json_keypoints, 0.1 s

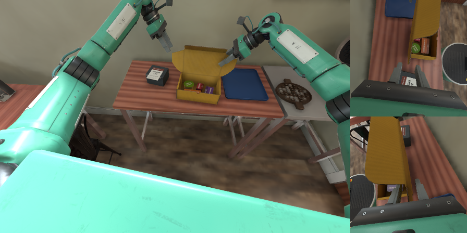R 754 -83 158, -1 66 -75, 100 1 -1, 34. L 752 175 199, 0 -50 -87, -100 1 0, 34. Base. Camera 127 15 534, 57 12 -82, 20 -98 0
{"right": {"points": [755.6, -162.4, 247.5, 727.1, -83.3, 157.7, 781.4, -82.8, 157.3]}, "left": {"points": [752.0, 235.4, 303.4, 724.5, 175.6, 199.5, 778.5, 175.2, 199.5]}, "base": [0.0, 0.0, 0.000]}

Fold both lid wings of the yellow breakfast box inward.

{"right": {"points": [757.9, -184.9, 246.0, 728.4, -117.5, 147.3, 782.7, -116.6, 146.7]}, "left": {"points": [751.1, 218.2, 273.4, 724.1, 158.1, 169.5, 778.1, 158.0, 169.6]}}
